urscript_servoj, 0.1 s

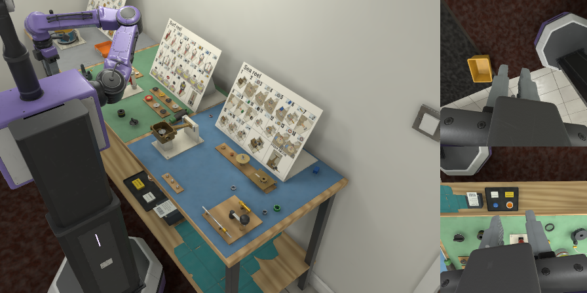R joints 124 47 73 114 -31 -108 -2, 425 -149 232, 0 0 -100, 98 18 0, 34. L joints 156 60 39 113 -26 -108 36, 432 298 258, 1 0 -100, -60 -80 0, 17. Torso joints 720. Base. Camera -1052 128 1043, 59 -45 -67, -61 -80 0
servoj([2.1701, 0.8158, 1.2759, 1.9924, -0.5400, -1.8820, -0.0401]) # right
rq_move(163) # right
servoj([2.7152, 1.0445, 0.6845, 1.9661, -0.4547, -1.8912, 0.6340]) # left
rq_move(208) # left
set_torso([0.720])
set_base([0.000, 0.000, 0.0000])

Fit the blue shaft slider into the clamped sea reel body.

servoj([2.1627, 0.8087, 1.2746, 1.9782, -0.5414, -1.8821, -0.0475]) # right
servoj([2.7009, 1.0350, 0.6875, 1.9521, -0.4556, -1.8853, 0.6243]) # left
set_base([-0.010, 0.000, 0.0015])
